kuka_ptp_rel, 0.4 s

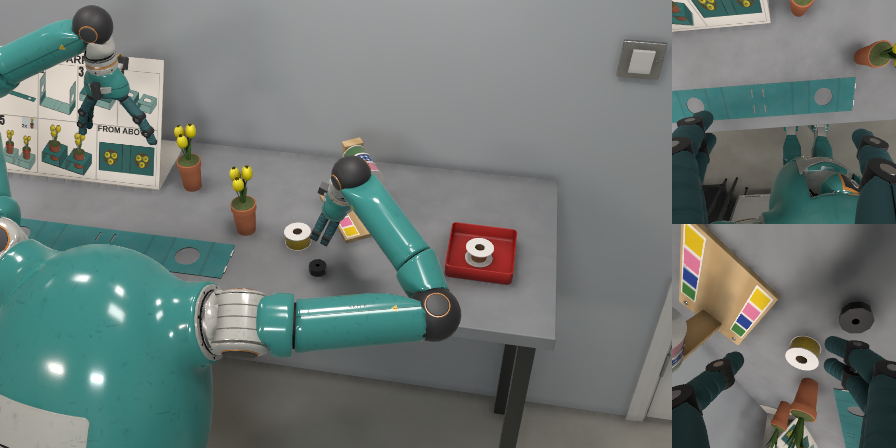R joints 57 84 -6 124 -88 81 59, 487 -255 103, 39 32 -86, -92 16 -36, 77, tips 0 -47 145, 12 46 147, -12 46 147. L joints 139 69 -62 101 -56 115 -16, 408 163 289, 0 0 -100, 0 -100 0, 126, tips 0 75 145, 12 -74 147, -12 -74 147. Torso joints 382. Base. Camera -768 -719 1272, 70 25 -66, 32 -95 -2

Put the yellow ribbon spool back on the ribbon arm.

R: PTP_REL {A1 21.79, A2 -11.48, A3 -19.17, A4 -5.33, A5 -2.25, A6 17.06, A7 7.95}
R: GRIP(77.0)
L: PTP_REL {A1 0.00, A2 0.05, A3 0.02, A4 0.06, A5 0.03, A6 -0.01, A7 0.02}
